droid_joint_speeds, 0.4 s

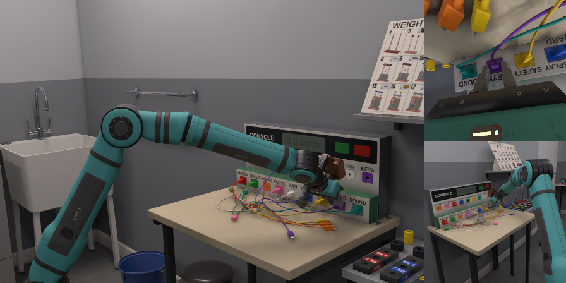R joints 21 25 86 47 39 -68, 983 -252 55, 70 22 -68, -29 96 0, 27. Camera 67 -1405 531, 38 91 -18, 92 -39 -4

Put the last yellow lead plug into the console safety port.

[-0.06, -0.24, 0.28, -0.55, -0.50, 0.98, 0.76]
